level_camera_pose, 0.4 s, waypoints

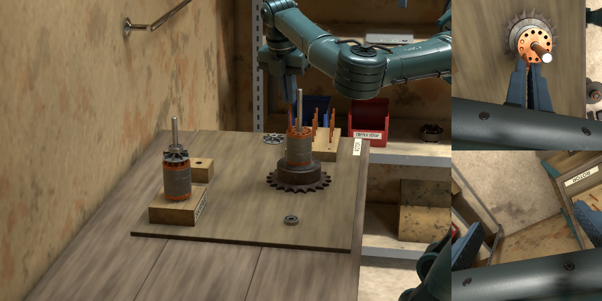R 472 385 1991, 0 100 0, -45 0 -89, 110. L 132 531 1630, 13 97 19, 83 0 -56, 4. Base. Camera 1579, -1 38 93, 100 2 0
R618596748500600500455500411110 L533633658513597519583500444004 B500500500

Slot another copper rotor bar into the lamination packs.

L533635658513597519583500444000
